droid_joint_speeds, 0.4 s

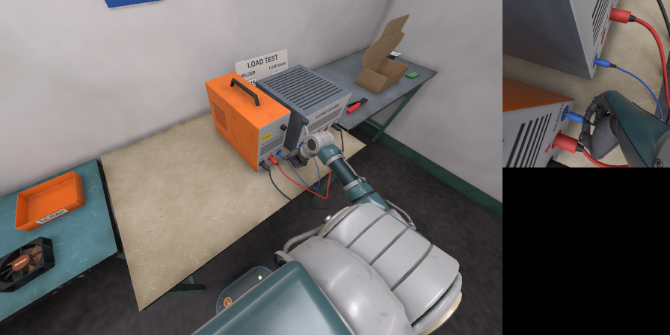R joints -14 43 20 99 51 -74 95, 439 -426 53, 44 62 -65, 6 -74 -67, 0, tips 18 38 105, 20 55 107, 7 44 68, -10 40 60, -21 40 55. Torso joints 767. Base. Head -32 55. Camera 112 -45 677, 49 -30 -82, -53 -85 0

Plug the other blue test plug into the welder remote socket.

[0.08, 0.01, -0.05, -0.05, -0.01, -0.01, 0.00, 1.00, -0.001, 0.003, -0.002, 0.002, -0.006, -0.004, 0.000, 0.003, -0.007, 0.002, 0.002, -0.003, 0.000, 0.001, -0.003, 0.000, 0.000, 0.000, -0.003, 0.00, 0.00]
